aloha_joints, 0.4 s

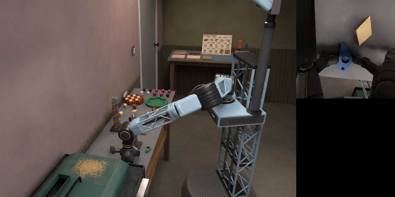R joints -62 74 -59 89 68 60 86, 718 324 5, -1 -3 -100, -21 -98 3, 35, tips 0 -30 158, 30 122 159, 0 28 160, -30 124 157. Torso joints 556. Base. Camera 708 1483 1017, -8 -90 -43, -99 10 -2
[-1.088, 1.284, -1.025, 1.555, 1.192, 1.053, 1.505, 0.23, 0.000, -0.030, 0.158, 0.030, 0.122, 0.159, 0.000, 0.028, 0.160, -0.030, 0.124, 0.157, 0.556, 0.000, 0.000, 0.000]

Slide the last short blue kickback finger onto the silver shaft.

[-1.102, 1.265, -1.047, 1.572, 1.183, 1.072, 1.520, 0.11, 0.000, -0.013, 0.150, 0.030, 0.111, 0.169, 0.000, -0.003, 0.145, -0.030, 0.112, 0.167, 0.556, 0.000, 0.000, 0.000]
